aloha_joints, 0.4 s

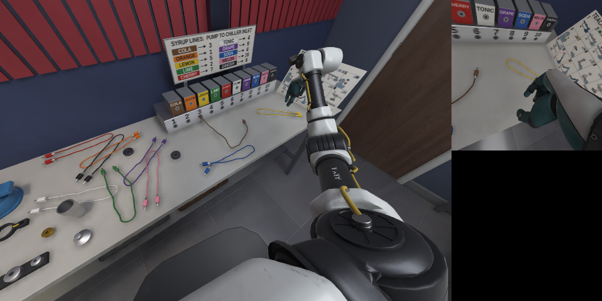R joints 51 47 70 37 -94 19, 530 -578 207, -3 24 -97, 84 -52 -16, 16, tips 15 25 124, 16 69 125, 6 43 74, -10 40 66, -21 39 60. Torso joints 353. Base. Head -25 48. Camera 79 -39 600, 58 -28 -76, -42 -91 1
[0.883, 0.820, 1.227, 0.642, -1.641, 0.334, 0.17, 0.015, 0.025, 0.124, 0.016, 0.069, 0.125, 0.006, 0.043, 0.074, -0.010, 0.040, 0.066, -0.021, 0.039, 0.060, 0.353, 0.000, 0.000, 0.000, -0.436, 0.838]

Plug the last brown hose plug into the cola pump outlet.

[0.755, 0.777, 1.252, 0.406, -1.564, 0.800, 0.17, 0.015, 0.024, 0.124, 0.015, 0.069, 0.125, 0.006, 0.043, 0.074, -0.010, 0.040, 0.066, -0.021, 0.039, 0.060, 0.353, 0.000, 0.000, 0.000, -0.436, 0.838]
